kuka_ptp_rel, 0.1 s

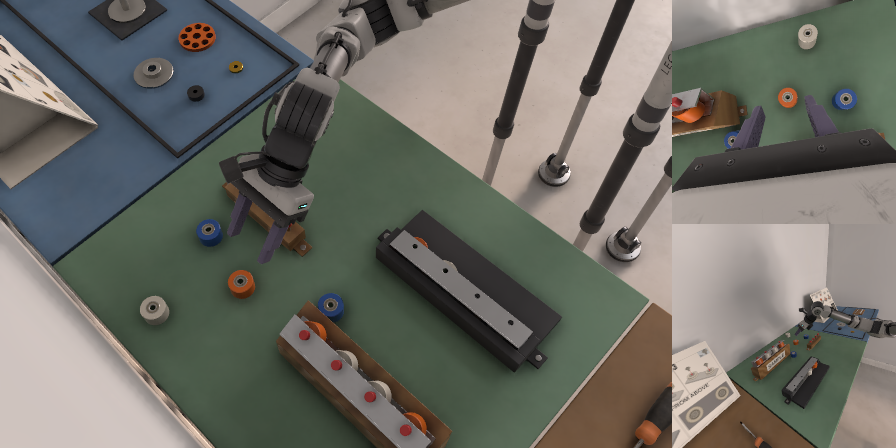R joints 41 62 -67 100 44 -84 -150, 880 74 110, 57 15 -81, 26 -96 1, 57. Torso joints 632. Base. Camera 990 577 986, -23 -45 -86, -86 51 -4

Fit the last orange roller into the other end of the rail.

PTP_REL {A1 0.26, A2 -0.83, A3 -0.73, A4 -0.33, A5 -0.90, A6 1.16, A7 -0.20}
